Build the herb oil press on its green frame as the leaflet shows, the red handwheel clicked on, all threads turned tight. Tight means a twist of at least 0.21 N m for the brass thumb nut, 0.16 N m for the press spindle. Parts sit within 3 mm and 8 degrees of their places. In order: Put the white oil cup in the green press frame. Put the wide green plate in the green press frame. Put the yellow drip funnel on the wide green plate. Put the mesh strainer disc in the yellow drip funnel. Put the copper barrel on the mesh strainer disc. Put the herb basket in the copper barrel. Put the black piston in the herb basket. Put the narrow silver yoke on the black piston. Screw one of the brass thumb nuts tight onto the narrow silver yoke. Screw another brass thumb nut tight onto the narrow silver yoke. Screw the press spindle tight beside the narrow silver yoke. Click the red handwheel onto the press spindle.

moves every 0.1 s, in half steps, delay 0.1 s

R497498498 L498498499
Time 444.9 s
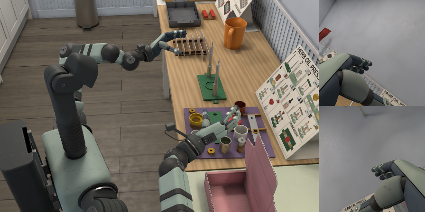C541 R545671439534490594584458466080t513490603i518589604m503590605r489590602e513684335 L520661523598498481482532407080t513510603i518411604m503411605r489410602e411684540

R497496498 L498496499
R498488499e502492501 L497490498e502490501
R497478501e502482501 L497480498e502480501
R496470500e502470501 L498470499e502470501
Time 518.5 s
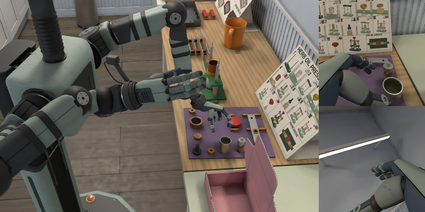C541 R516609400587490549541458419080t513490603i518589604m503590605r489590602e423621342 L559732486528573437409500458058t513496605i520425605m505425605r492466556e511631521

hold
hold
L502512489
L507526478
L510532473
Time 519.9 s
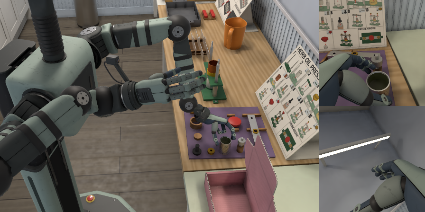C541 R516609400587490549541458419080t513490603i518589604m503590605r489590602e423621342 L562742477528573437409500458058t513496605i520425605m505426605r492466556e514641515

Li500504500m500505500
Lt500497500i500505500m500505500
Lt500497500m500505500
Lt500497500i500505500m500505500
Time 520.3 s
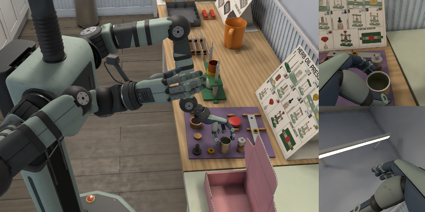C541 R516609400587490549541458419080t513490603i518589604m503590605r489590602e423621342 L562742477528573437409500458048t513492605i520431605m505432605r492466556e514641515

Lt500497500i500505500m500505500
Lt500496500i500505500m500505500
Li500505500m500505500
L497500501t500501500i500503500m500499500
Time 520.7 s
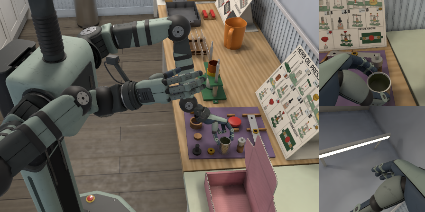C541 R516609400587490549541458419080t513490603i518589604m503590605r489590602e423621342 L562742477529573437409500458040t513490605i520437606m505437606r492466556e514641515

Lt500491499i500504499m500503499r500500499
Lt501482497i499507498m500507497r500500497
Lt501475495i499510498m499511497
hold
Lt501476495i499512498m499512497r500500498
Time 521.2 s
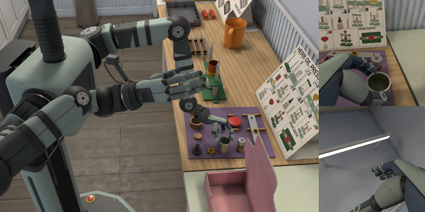C541 R516609400587490549541458419080t513490603i518589604m503590605r489590602e423621342 L562742477529573437409500458038t513488604i520437605m505438605r492466553e514641515

Lr500500498
Lr500500498
hold
L499496502r500500498
L499480502
L497464508
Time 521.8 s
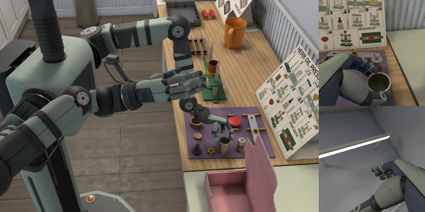C541 R516609400587490549541458419080t513490603i518589604m503590605r489590602e423621342 L562741477528573437409500458037t513488605i520438605m504438605r492466550e514640515

L494458532498492499500r500499498
L491460560498484499500
L486462583499480502500
L481460594499476502500
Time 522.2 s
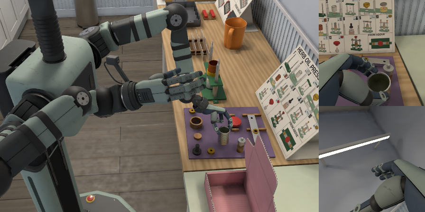C541 R516609400587490549541458419080t513490603i518589604m503590605r489590602e423621342 L561732489534572440414499450037t513488605i520438605m504438605r492465548e511631523

L478460599500474500500i498512497r500499499
L476462598500474500500
L478462599500474500500e467464545
L479464598500474500500e465464542
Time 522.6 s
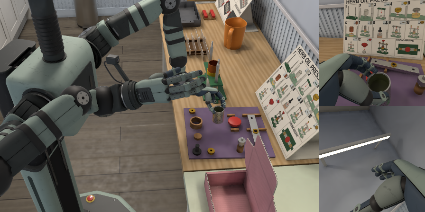C541 R516609400587490549541458419080t513490603i518589604m503590605r489590602e423622342 L557724511545572448425499434037t513488605i520438605m504438605r492464547e504623535

L479464598500474500500
L480464600500472500500
L482464600502474501500
L485464599502474501500
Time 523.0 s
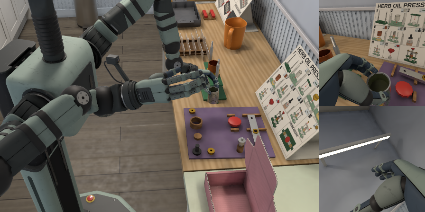C541 R516609400587490549541458419080t513490603i518589604m503590605r489590602e423622342 L553716532554573458440499420037t513488605i520438605m504439605r492464547e495615544

L487466600500474500500
L491466601500474500500
L498466602501474498500
L503468601501472498500
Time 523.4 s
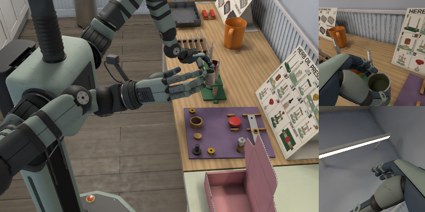C541 R516609400587490549541458419080t513490603i518589604m503590605r489590602e423622342 L552709555562573469456499410037t513488605i520438605m504439605r492464547e487609549

L511470599500472500500
L522472596502474501500
L531478586502476501500
L534486571500478500500
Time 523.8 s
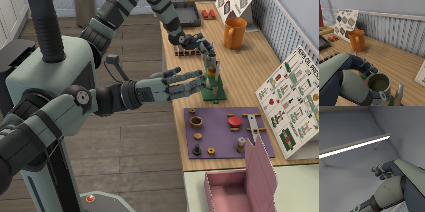C541 R516609400587490549541458419080t513490603i518589604m503590605r489590602e423622342 L557704576566573482475499403037t513488605i520438605m504438605r492464547e485609550

L525502544500486500500
L512514522
L503512507501498498500
L497502501501498498500
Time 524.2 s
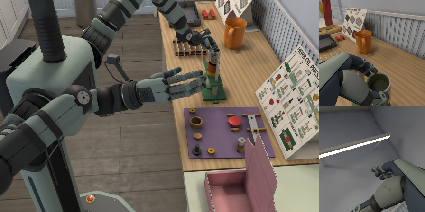C541 R516609400587490549541458419080t513490603i518589604m503590605r489590602e423621342 L561706582567573486481499402037t513488605i520438605m504438605r492464547e488612551

hold
hold
hold
hold
hold
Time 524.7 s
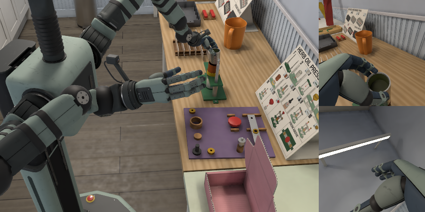C541 R516609400587490549541458419080t513490603i518589604m503590605r489590602e423621342 L561706582567573487481499402037t513488605i520438605m504438605r492464547e488612551

L498496496
hold
hold
hold
L498498499501500506500
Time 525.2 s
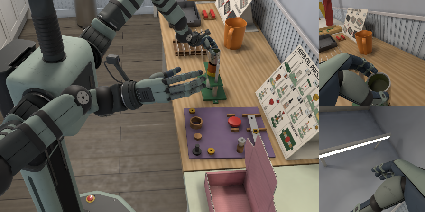C541 R516609400587490549541458419080t513490603i518589604m503590605r489590602e423621342 L561705582567573487481499402037t513488605i520438605m504438605r492464547e488612550

L498498499503500514500
L499498497505500515500
L498500499
hold
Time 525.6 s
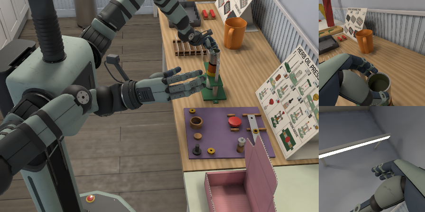C541 R516609400587490549541458419080t513490603i518589604m503590605r489590602e423621342 L561706582561578489481500402037t513488605i520438605m504438605r492464547e490611548

L497500501
L497502501
L498504499
L498504499
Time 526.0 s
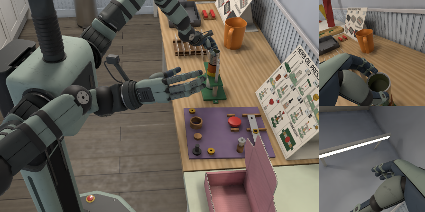C541 R516609400587490549541458419080t513490603i518589604m503590605r489590602e423621342 L561707582561578489482500402037t513488605i520438605m504438605r492464547e490612548

L498506499
L497508498
L496510500
L497510501
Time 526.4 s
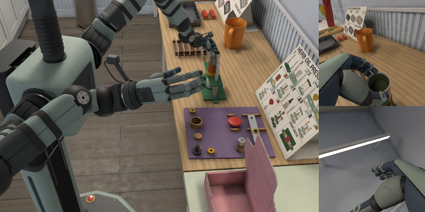C541 R516609400587490549541458419080t513490603i518589604m503590605r489590602e423621342 L561709582561578489481500402037t513488605i520438605m504438605r492464547e491613548

L497508501
L498508499
L497508498
L497508501
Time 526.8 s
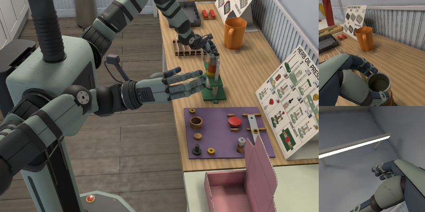C541 R516609400587490549541458419080t513490603i518589604m503590605r489590602e423621342 L561711582561578489482500402037t513488605i520438605m504439605r492464547e492615549

L498508499
L498508499
L497508501
L497508501
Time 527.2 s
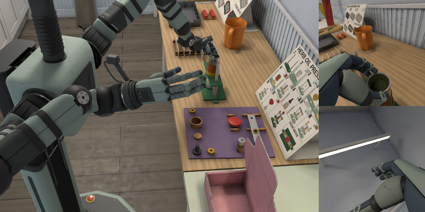C541 R516609400587490549541458419080t513490603i518589604m503590605r489590602e423621342 L561713582561578489481500402037t513488605i520438605m504438605r492464547e493617549

L497508501
L497508498
L497510498
L498510499
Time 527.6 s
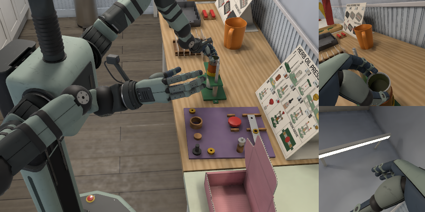C541 R516609400587490549541458419080t513490603i518589604m503590605r489590602e423621342 L561716582561578489481500402037t513488605i520438605m504439605r492464547e494619550

L498508499
L497504501
hold
hold
